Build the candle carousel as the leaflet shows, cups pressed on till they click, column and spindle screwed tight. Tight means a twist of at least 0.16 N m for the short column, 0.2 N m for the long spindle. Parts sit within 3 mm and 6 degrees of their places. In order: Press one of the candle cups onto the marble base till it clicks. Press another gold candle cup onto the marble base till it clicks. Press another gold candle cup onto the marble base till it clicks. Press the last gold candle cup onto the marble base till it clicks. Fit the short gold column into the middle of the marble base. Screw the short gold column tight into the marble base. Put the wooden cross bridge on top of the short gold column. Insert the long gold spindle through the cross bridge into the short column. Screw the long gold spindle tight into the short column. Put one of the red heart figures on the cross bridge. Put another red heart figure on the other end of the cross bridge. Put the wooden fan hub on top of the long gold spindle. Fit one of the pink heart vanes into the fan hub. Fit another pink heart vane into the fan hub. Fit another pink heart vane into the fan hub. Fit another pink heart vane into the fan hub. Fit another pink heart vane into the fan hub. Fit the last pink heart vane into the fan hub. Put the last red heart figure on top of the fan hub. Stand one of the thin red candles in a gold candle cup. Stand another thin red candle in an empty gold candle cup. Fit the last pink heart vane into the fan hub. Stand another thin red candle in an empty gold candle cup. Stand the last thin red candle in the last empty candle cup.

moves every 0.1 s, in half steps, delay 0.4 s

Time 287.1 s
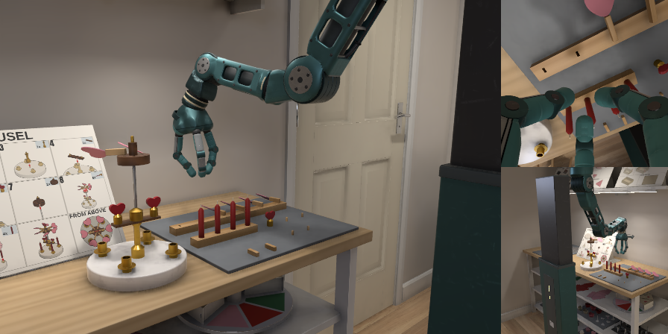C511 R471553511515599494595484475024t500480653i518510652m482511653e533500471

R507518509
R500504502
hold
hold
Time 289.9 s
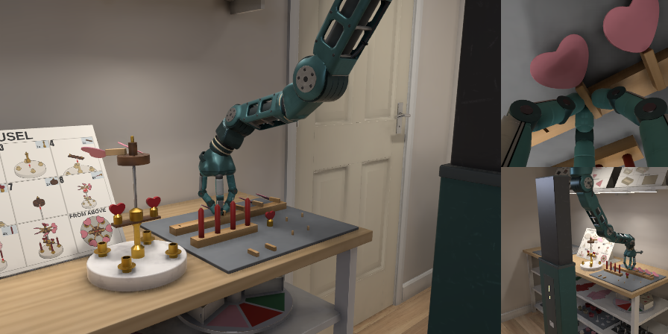C511 R481582526503600496594496466005t500492651i514508652m493504652e536499477

R500470502
R500462500
R500468498
hold
R500498500
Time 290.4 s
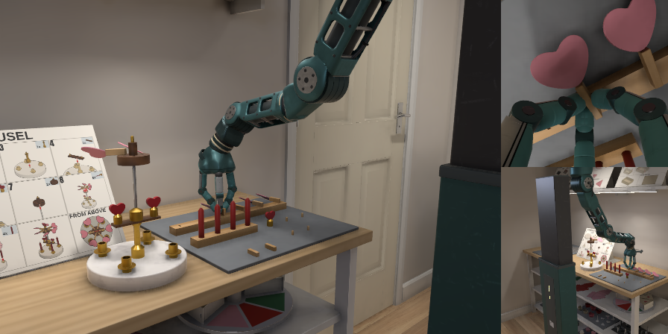C511 R481579526503600496594496467004t500492652i514508652m494504652e537499476

hold
hold
hold
R488482484502494502500
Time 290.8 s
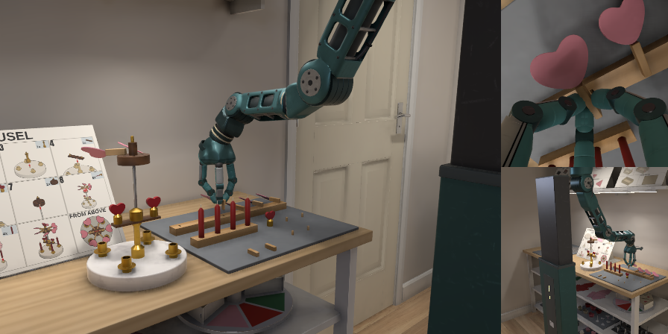C511 R481574526503600496594496466004t500492652i514508652m494504652e538501475

R474464470504486503500
R462444453503478504500
R455432442503472504500
R448424435505470507500
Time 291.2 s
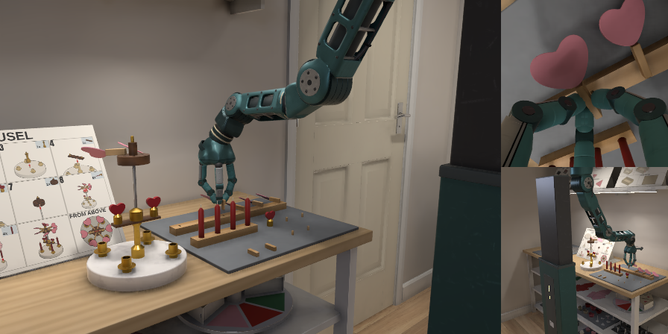C511 R481574526503600496594496467004t500492652i514508652m494504652e538501475

R444422434505468507500
R445420432505468507500
R445420432505468507500
R445420428505466507500
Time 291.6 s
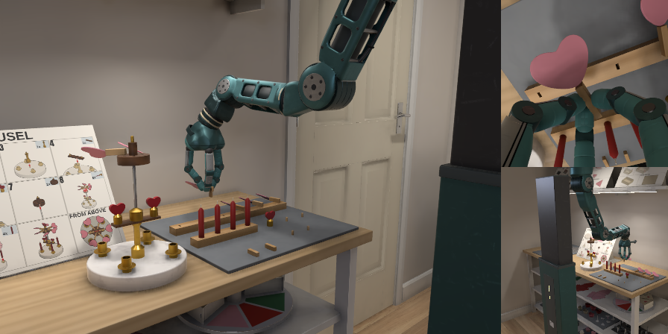C511 R472562516500600500599500483004t500492652i514508652m494504652e539503469

R445422428505466507500
R445424426505464505500
R448426424504464503500
R450432419504460501500
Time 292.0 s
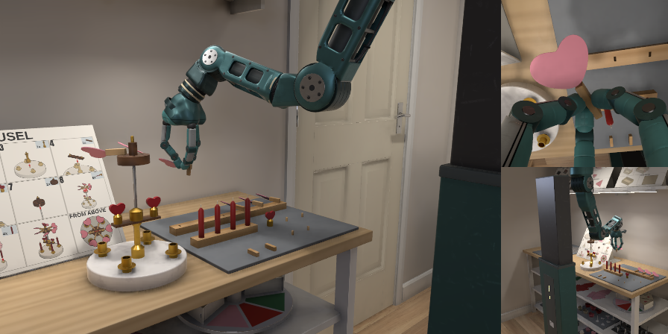C511 R460545501494600504600506507004t500492652i514508652m494504652e536503465

R453440415504454499500
R458452410503448496500
R460462406501444492500
R464474406499438490500
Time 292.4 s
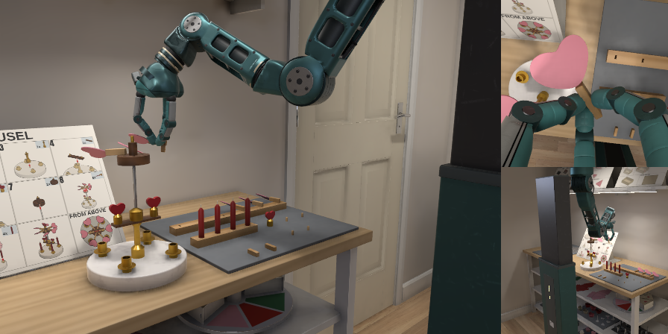C511 R449529485489599506594508533004t500492652i514508652m494504652e528500462

R466484407497436490500
R472500411493438491500
R476514422493442493500
R483526443495454493500
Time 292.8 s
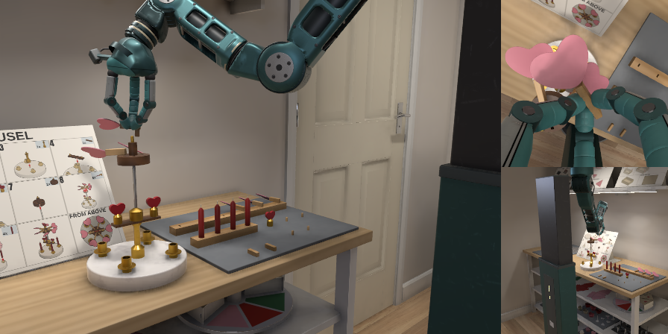C511 R441519466491599505575503566004t500492652i514508652m494504652e517494459

R491532462497470496500
R496524483498486498500
hold
R500500500
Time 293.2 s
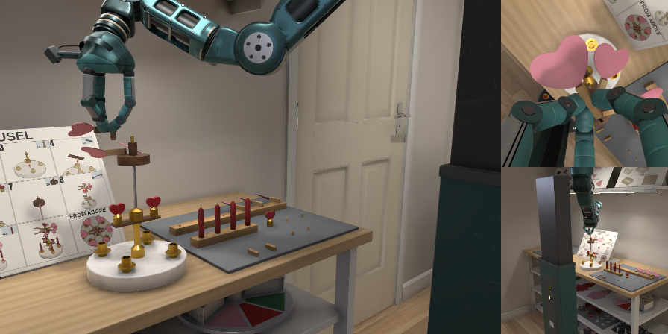C511 R435520448497600500539502592004t500492652i514508652m494504652e506486455

R502500500500500502500
R500500500
hold
R504500501
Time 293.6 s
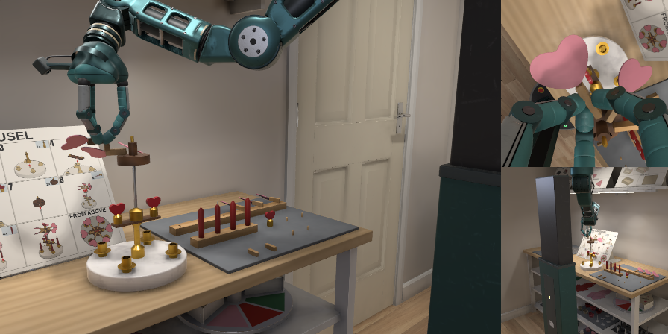C511 R434524445499600499530502595004t500492652i514508652m494504652e504484453

R522502505500494500500
R537506509500490500500
R535510507500490500500
R526514503500494500500
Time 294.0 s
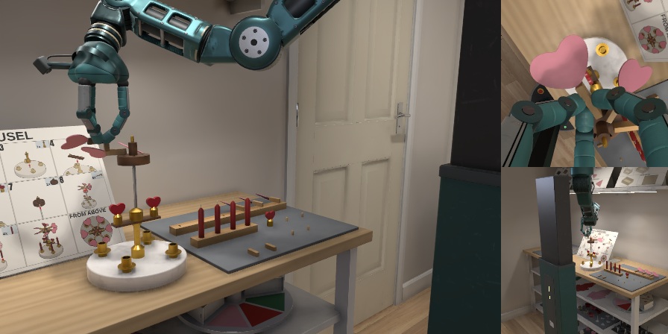C511 R434524445498600499530502595004t500492652i514508652m494504652e504484453

R512514502
R502514500
hold
R500504500
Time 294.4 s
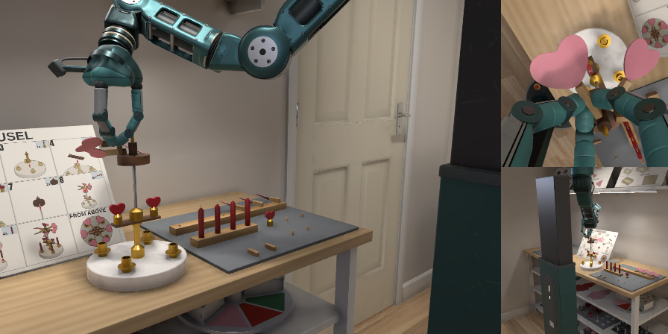C511 R440526446498600498525502597004t500492652i514508652m494504652e508488453

hold
hold
hold
hold
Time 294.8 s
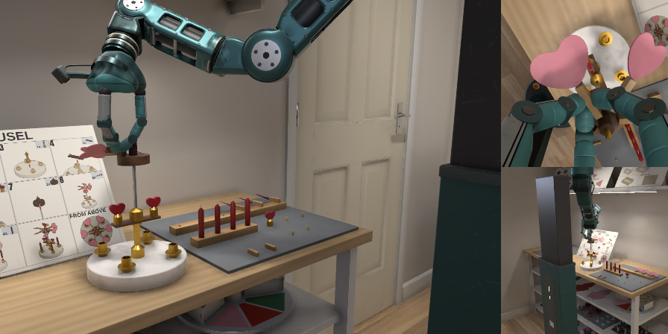C511 R442528446498600498524502597004t500492652i514508652m494504652e509489453

hold
hold
R500502500
R500510500
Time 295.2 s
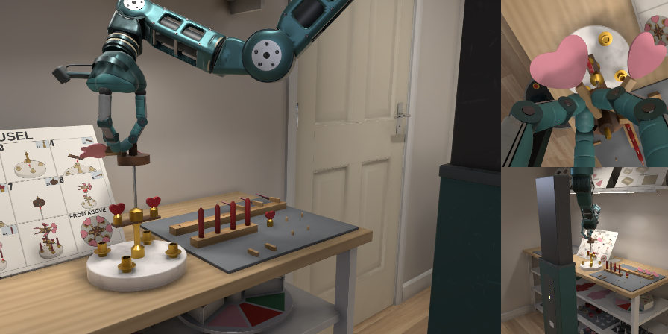C511 R442528446498600498524502597004t500492652i514508652m494504652e509489453

R502518500
R502514500
hold
hold
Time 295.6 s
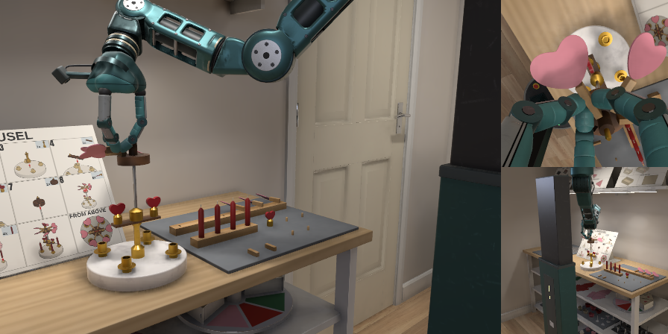C511 R442529446498600498524502597004t500492652i514508652m494504652e509489453

R496500501500512500500
R493500505500524500500
R491500507500536500500
R491500509500544500500
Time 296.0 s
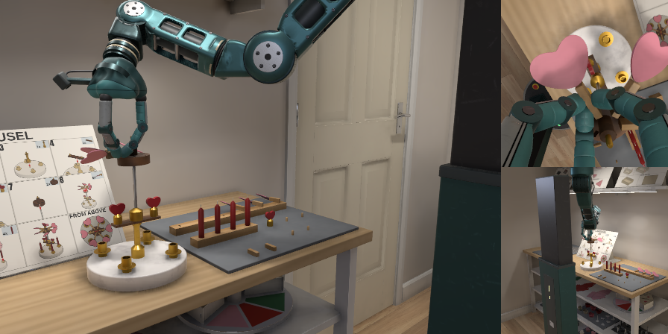C511 R442531446498600498524502597004t500492652i514508652m494504652e510490453

R490500511500548500500
R492500511500550500500
R492500511500552502500
R492500513500550502500
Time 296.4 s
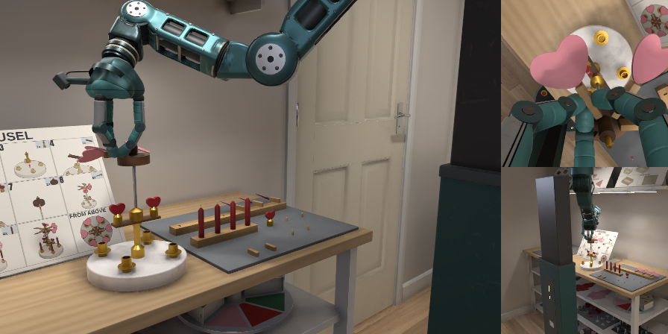C511 R441531447498600499538502592004t500492652i514508652m494504652e511491453

R494500513502550500500
R496500514502552500500
R496500514500550500500
R498500514500546500500
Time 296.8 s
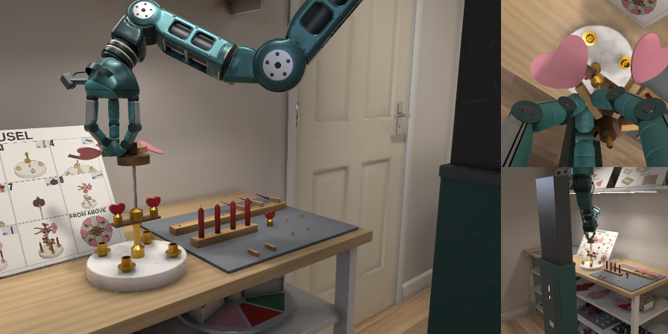C511 R439531449497600499572502569004t500492652i514508652m494504652e514493452

R498500512500540500500
R501500510502530500500
R499500504502516500500
R500500502500506500500
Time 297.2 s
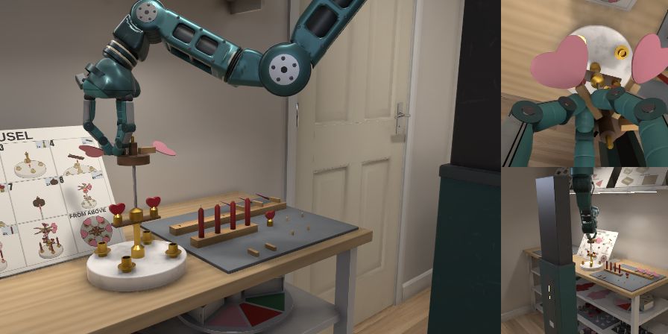C511 R438531452498600500591502542004t500492652i514508652m494504652e517495451

R500500500
hold
hold
Rt500502498i492495496m504497496
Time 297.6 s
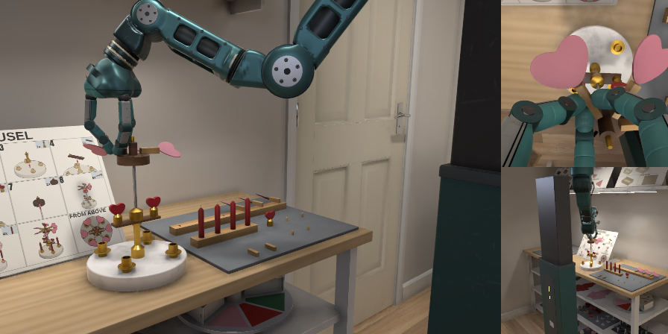C511 R438531454498600501598502521004t500492652i514508652m494504652e518496450

Rt500494500i498499498m496503499
Rt500488501i503502500m490506501
Rt500488501m489506501
Rt500491501i503502501m490506502
Rt500497500i502501500m496502500
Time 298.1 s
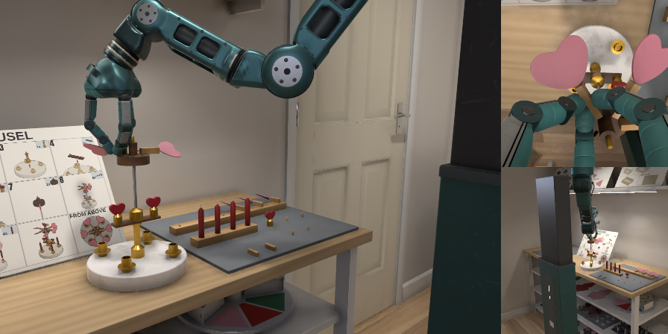C511 R438531454498600501598502521004t500492652i514508652m494504652e518496450

Rm498501500
Rt500501500
R500500500
R500496500
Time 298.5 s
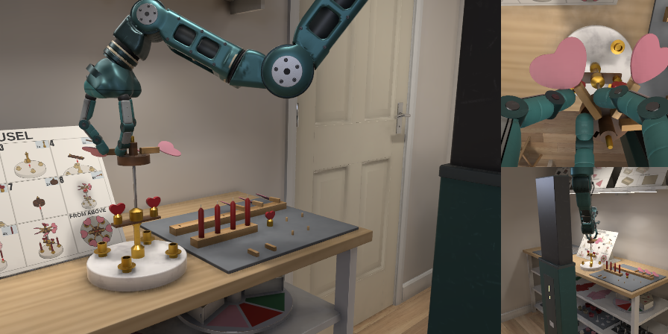C511 R438531454498600501598502521023t500480652i517510652m484510652e518496450

R500478500m500500501
R501456506500502502500
R504442527491514505500
R513444552485526508500
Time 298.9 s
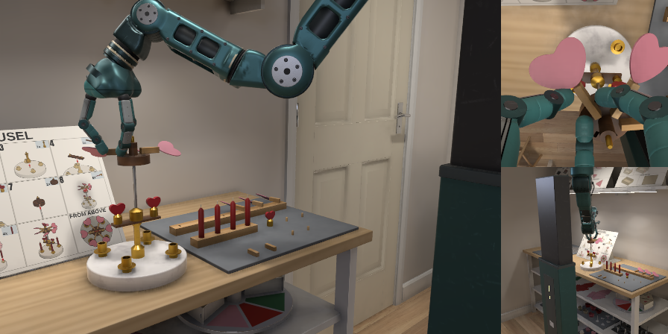C511 R438531454498600501598502521025t500479652i518510652m482510652e518496450

R531472581485528506500
R551506600490524501500
R561528605494520497500
R563540601499516496500
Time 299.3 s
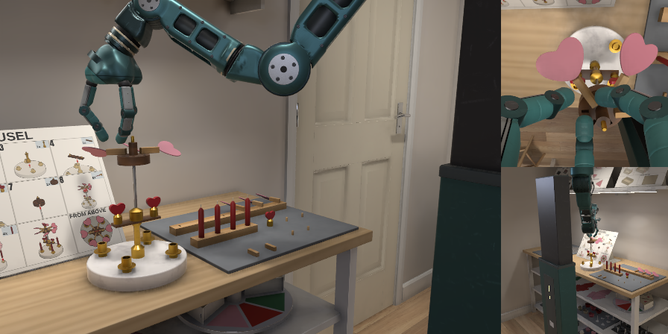C511 R438523456496600499598504517025t500480652i518510652m482511653e516495451

R564548595501514496500
R564552591501514494500
R567556590501514494500
R565560587501514494500
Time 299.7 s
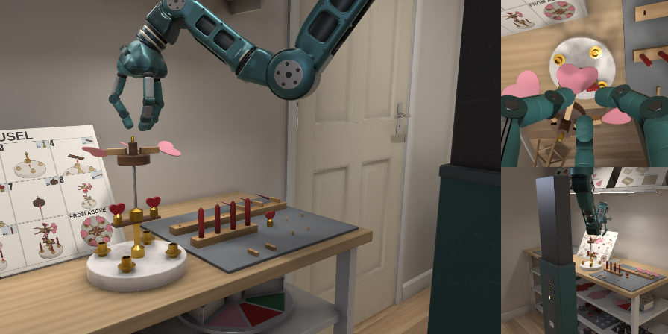C511 R447522475493599492600507498025t500480652i518510652m482510653e522498460

R567564588503514494500
R567566586503512494500
R565568583503512494500
R566570581503512494500
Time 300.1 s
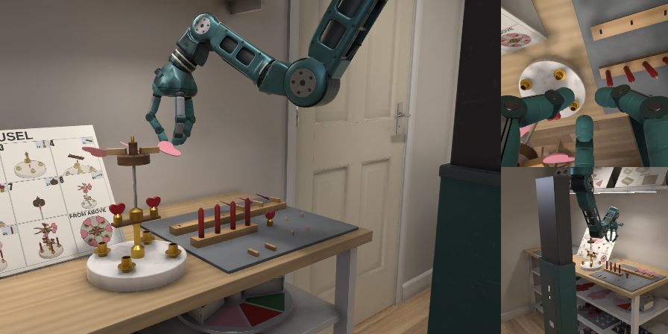C511 R460532495496600492599503488025t500480652i518510652m482510653e532501465

R566572581505512495500
R564572579504512497500
R559576572504512497500
R552576564504510497500
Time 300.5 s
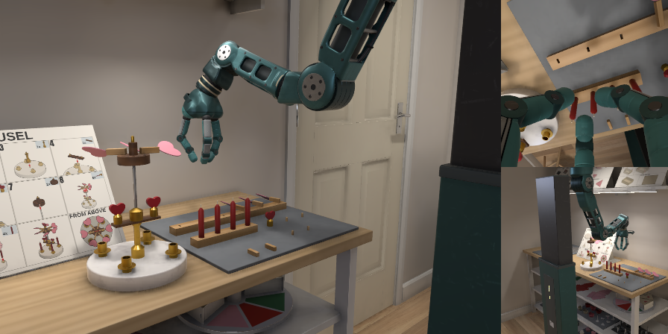C511 R472544511498600493598500480025t500480652i518510652m482510653e539503469

R538566547503508496500
R524552530502506498500
R512530516
hold
